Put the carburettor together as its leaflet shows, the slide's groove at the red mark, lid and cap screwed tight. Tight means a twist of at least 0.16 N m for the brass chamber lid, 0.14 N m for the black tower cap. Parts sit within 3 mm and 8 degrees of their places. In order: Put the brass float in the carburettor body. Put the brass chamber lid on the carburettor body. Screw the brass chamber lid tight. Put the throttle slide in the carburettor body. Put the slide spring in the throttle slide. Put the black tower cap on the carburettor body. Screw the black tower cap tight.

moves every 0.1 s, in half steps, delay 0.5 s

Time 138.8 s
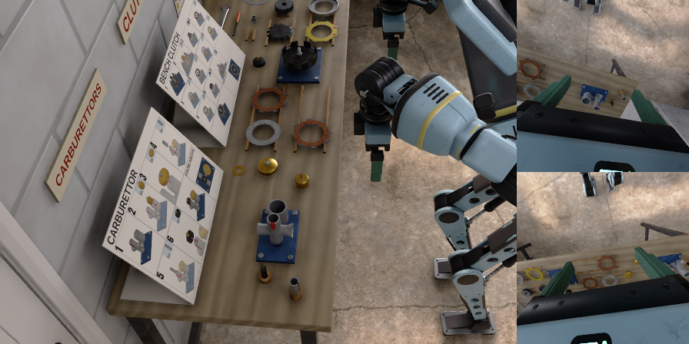C551 R557739528500600500493500400110e576702601 L537740445499600500493500400110e592696393

hold
B502501504
B506502513
B511505526
B516507539
B521510550
B526512559
B529513566
B530514571
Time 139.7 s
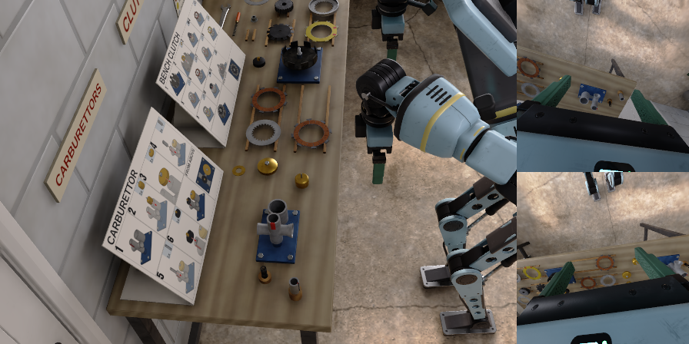C551 R555739524500600500497500400110e570702598 L538739441499600500497500400110e594696390

B531515574
B532516575
B531515574
B529514569
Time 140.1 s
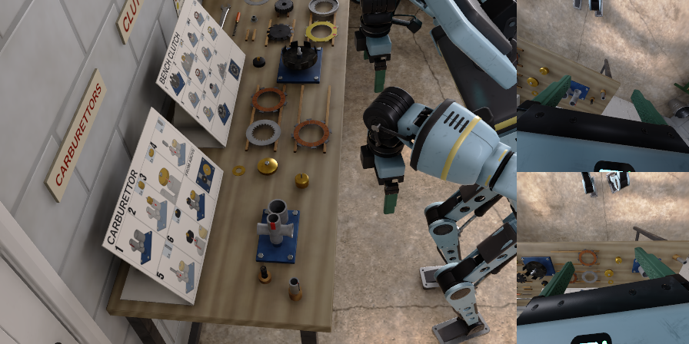C551 R542739503500600500515500401110e544702579 L540740418499600500514500401110e604696378

B526512563
B523510554
B519509544
B514506532
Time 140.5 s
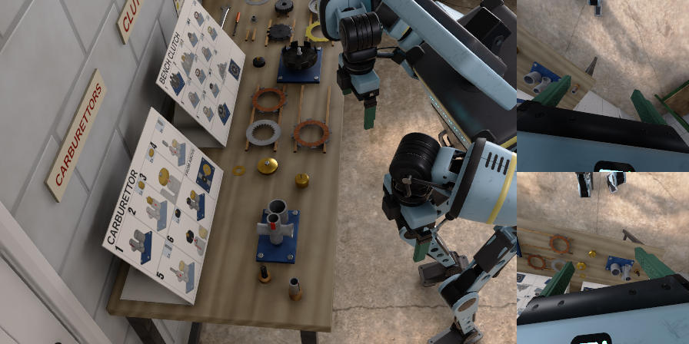C551 R530739470500600500539500408110e516702547 L550740386499600500539500408110e620696366

B508504519
B503501507
hold
hold
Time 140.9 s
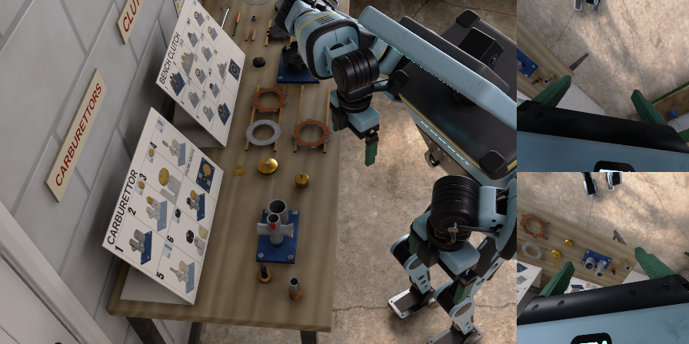C551 R527739450500600500552500415110e501702520 L559740370499600500552500414110e634696359

hold
hold
hold
hold
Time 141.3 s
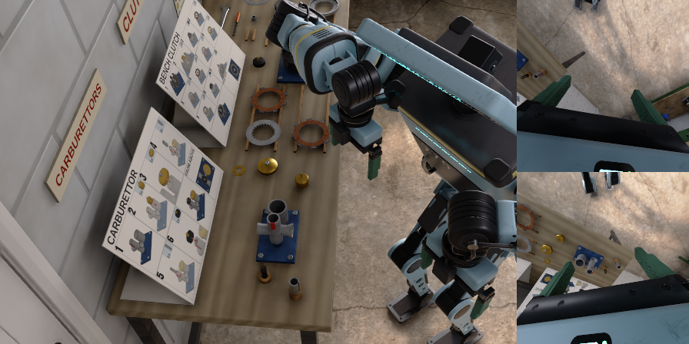C551 R528739446500600500555500416110e498702515 L561739367499600500554500416110e637696358

R499502503500500500460
R492514512500500500460
R483530525500500500460
R473550543500500500460
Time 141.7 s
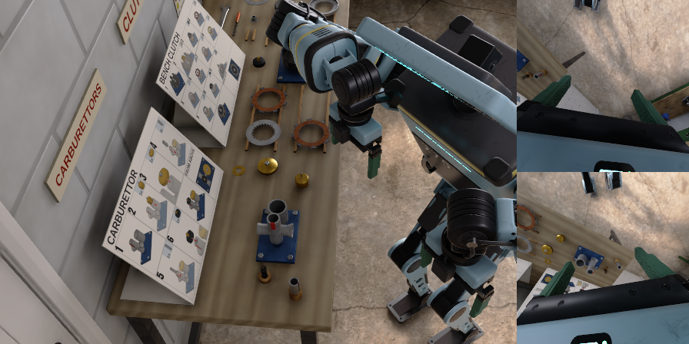C551 R527739445500600500555500416110e498702515 L561740367499600500554500416110e637696358

R464564556500500500460
R462570561500500500467e473544571
R460570562e479544575
R461572564e483548574
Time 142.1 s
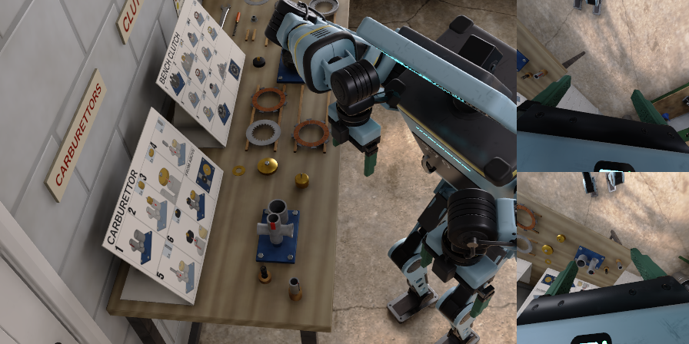C551 R525743449500600500555500416074e496704518 L561740367499600500554500416110e637696358

R461572564
R460572562
R460572562
R463572563
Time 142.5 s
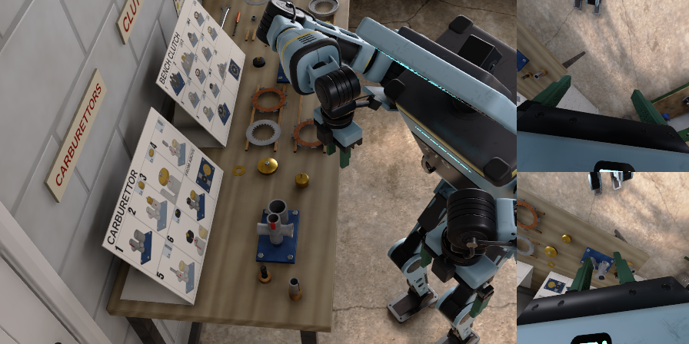C551 R516759463500600500555500416034e490714533 L561740367499600500554500416110e637696358

R463572563e513550573
R464574560e519546571
R466572555
R472566545
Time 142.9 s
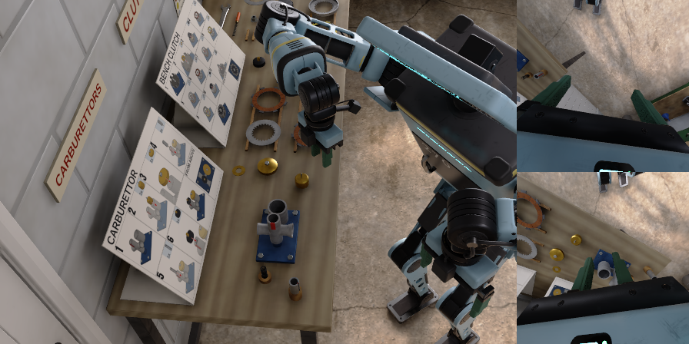C551 R508773475500600500555500416034e488726549 L561740367499600500554500416110e637696358

R480558533
R487550519
R493542510
R497528503
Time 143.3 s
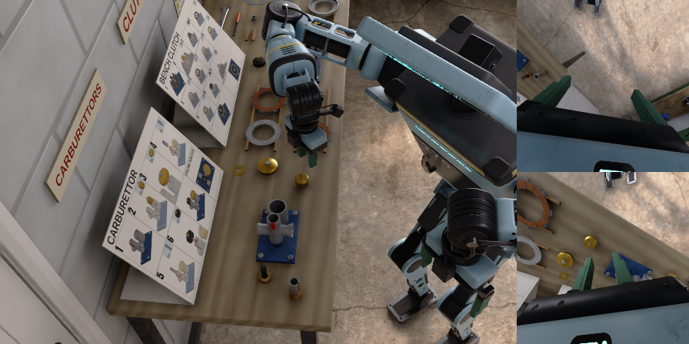C551 R500791489500600500555500416034e492738565 L561740367499600500554500416110e637696358

R500514500
R500506500
hold
hold
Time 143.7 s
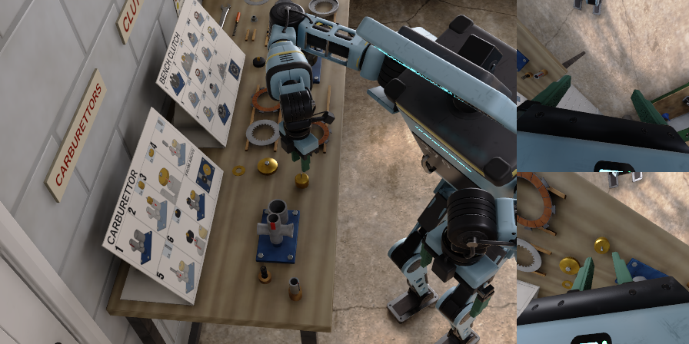C551 R497801493500600500555500416034e494744570 L561740367499600500554500416110e637696358

hold
hold
R502512499
R502526499
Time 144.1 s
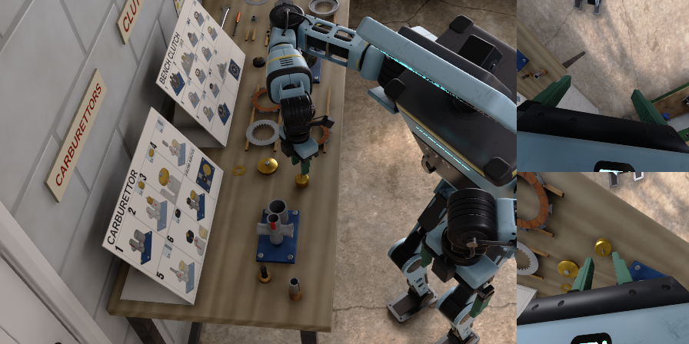C551 R497803493500600500555500416034e494745570 L561740367499600500554500416110e637696358

R500534500
R498534501
R500532500
R501526502
R500514500
R500504500
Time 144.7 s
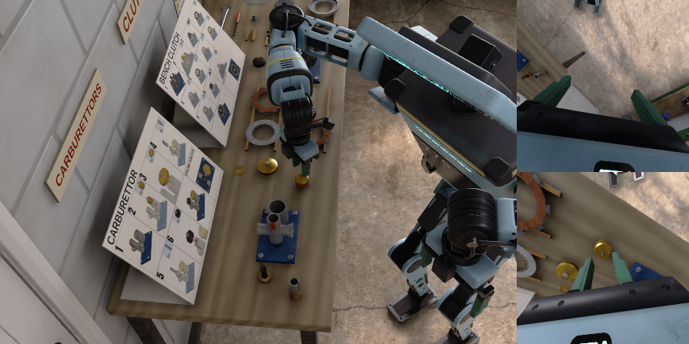C551 R497806493500600500555500416034e494746570 L561740367499600500554500416110e637696358

hold
R500500500500500500466
hold
hold
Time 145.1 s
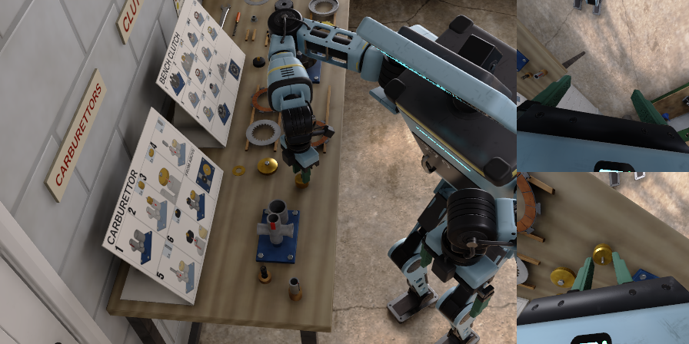C551 R497813493500600500555500416034e493748570 L561740367499600500554500416110e637696358

hold
hold
hold
hold
hold
